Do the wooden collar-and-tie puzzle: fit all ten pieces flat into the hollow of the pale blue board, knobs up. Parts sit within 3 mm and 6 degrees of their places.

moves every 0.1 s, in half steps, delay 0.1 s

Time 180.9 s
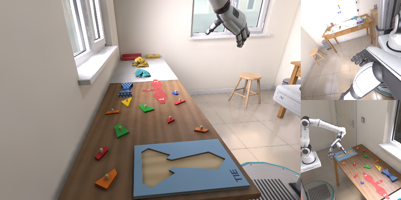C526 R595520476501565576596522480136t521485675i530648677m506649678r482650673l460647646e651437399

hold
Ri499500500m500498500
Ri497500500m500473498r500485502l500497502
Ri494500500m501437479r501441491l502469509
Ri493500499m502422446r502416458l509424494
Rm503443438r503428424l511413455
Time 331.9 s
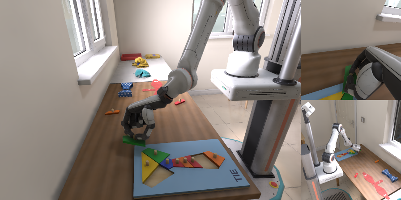C526 R482603374478590462412499548000t525550654i526578656m509564588r485561580l469560572e572463425

R534496443497452499500
R531498450497458499500
R528496452497462499500
R525496456497464499500
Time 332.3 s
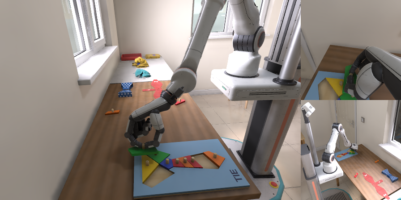C526 R491603360493590457401500514000t525550654i526578656m509564588r485561580l469560572e573462426

R523494459497466499500
R523496459497468499500
R522498462497470499500
R520502463497472499500
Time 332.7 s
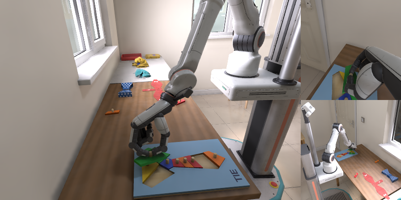C526 R497603351505590457401500488000t525550654i526578656m509564588r485561580l469560572e572463426

R518514467497474499500
R517528469497476499500
R511532482497486499500
R504526495
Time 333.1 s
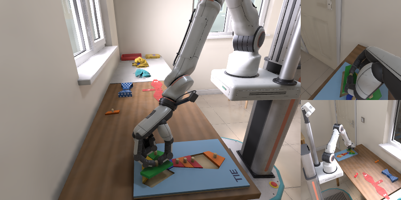C526 R501607344514590459405500469000t525550654i526578656m509564588r485561580l469560572e569467423

R501514502
hold
hold
hold
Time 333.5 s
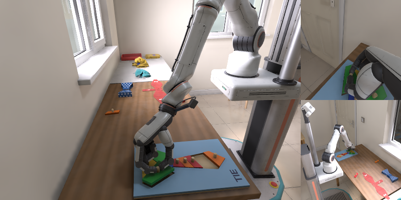C526 R502611343515590458406500467000t525550654i526578656m509564588r485561580l469560572e567470422

R503500501
R503502501
R503504501501500502500
R503504501
R504506502
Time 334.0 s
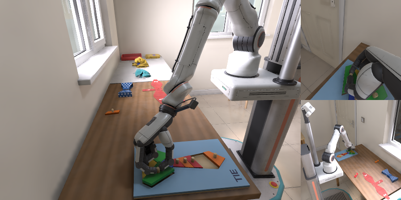C526 R502612343514590459406500467000t525550654i526578656m509564588r485561580l469560572e567470422

R502510503
R501510502
R501508502
R501506502
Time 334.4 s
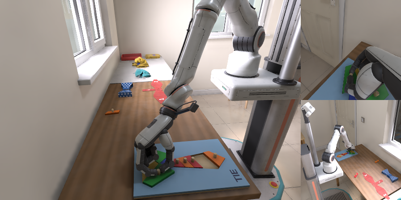C526 R502614343514590459406500467000t525550654i526578656m509564588r485561580l469560572e566472421

R501504502
hold
hold
R503504501t500503499i500497499
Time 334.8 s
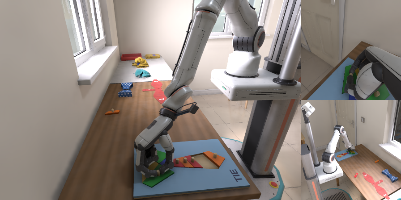C526 R502615343514590459406499467000t525550654i526578656m509564588r485561579l469560572e566472421

Rt500501500i500499500
Rt500499500i500501500
Rt500499500i500502500
R504504502t500498499i500503499
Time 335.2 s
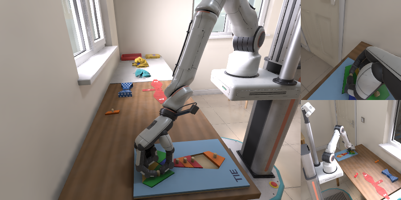C526 R502615343513590459406499467001t524549654i526579657m509564588r485561579l469560572e566472420

R504502502t501497499i500503499
R504490502t500490502i499510500m500498506r500498506l501498504
R502474503t500492500i499511500m500497510l500498504
R496450514497504499500t500496500m500498512r500497510l501497508
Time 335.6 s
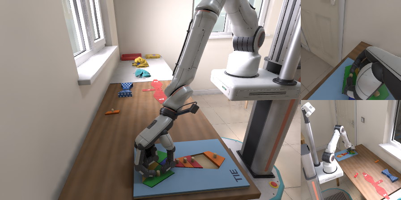C526 R502614343514590459406499467011t525542655i525586656m509562592r485560582l469558574e566472421

R487438530500510500500t500501499i499503500m500500509r500500506l500499505
R476452562500520500500m500501507r500501505l500500504
R465472587500528500500r500500503l500500502
R457488606499534498500l501500502
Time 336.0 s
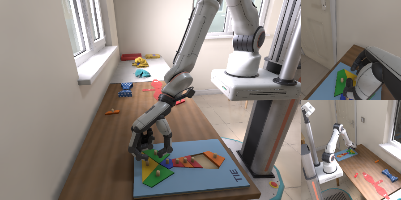C526 R497604352509590457402499478015t524541654i524592656m509562604r486559590l469557581e570464426

R454496609502536499500r500499502l501500502
R452500613502538499500r500499502l501500502
R451500611502538499500
R453500610503538501500m500500501l501499501
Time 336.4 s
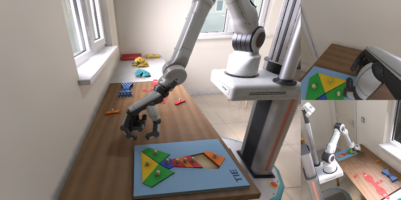C526 R486602375498590456400500505014t524541654i524592656m509562605r486558593l469557583e569460435

R454500609503538501500l501499501
R455500611503538501500
R452500613503538501500
R452500613503538501500
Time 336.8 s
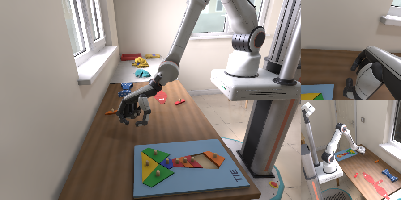C526 R475602399486590458405500532014t524541654i524592656m509562605r486557594l470556584e567459441

R454500612503538501500
R454500612503538501500
R454500612503538501500
R453500610503538501500
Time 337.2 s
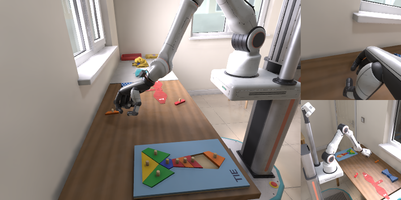C526 R464602423476590464418501557014t524541654i524592656m509562605r486557594l470556584e563460448

R454500609503540501500
R453500608503540501500
R457502598503536501500
R463508584503530501500
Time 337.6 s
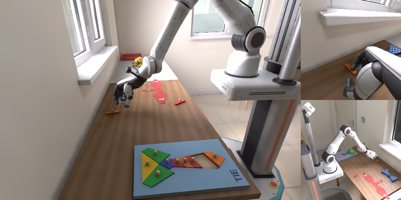C526 R453603446467590472437501578014t524541654i524592656m509562605r486557594l470556584e559463453

R472514564503522501500
R486522536503512501500
R496526514502506499500
R501516502
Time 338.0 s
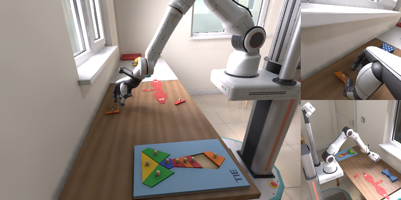C526 R447606458464590477447501585014t524541654i524592656m509562605r486557594l470556584e554467456

hold
R503498501501500502500
hold
hold
